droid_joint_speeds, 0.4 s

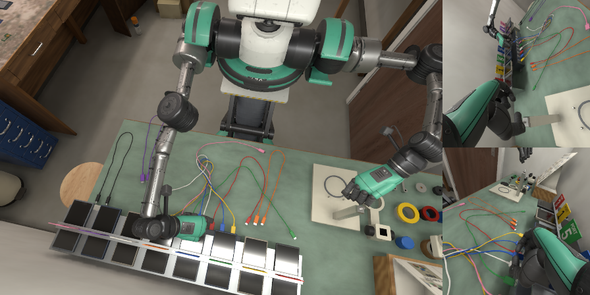R joints 86 3 -64 10 102 -97 -77, 580 -106 119, -33 -2 -94, 1 100 -2, 2, tips 17 35 106, 18 58 108, 6 45 63, -10 43 56, -22 42 51. L joints 96 98 -84 118 108 -56 -56, 442 360 231, 33 16 -93, -42 91 0, 14, tips 17 -27 106, 17 -67 108, 7 -44 74, -10 -40 66, -21 -39 60. Torso joints 263. Base. Camera 669 -9 909, -41 -9 -91, -20 98 0

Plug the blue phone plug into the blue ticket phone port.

[-0.15, 0.27, 0.08, 0.57, -0.03, 0.04, 0.26, 1.00, 0.000, 0.000, 0.000, 0.000, 0.000, 0.000, 0.000, 0.000, 0.000, 0.000, 0.000, 0.000, 0.000, 0.000, 0.000, 0.00, 0.00, 0.00, 0.01, -0.01, 0.00, 0.01, 0.85, 0.000, 0.000, 0.000, 0.000, 0.000, 0.000, 0.000, 0.000, 0.000, 0.000, 0.000, 0.000, 0.000, 0.000, 0.000, 0.001, 0.000, 0.000, 0.000]
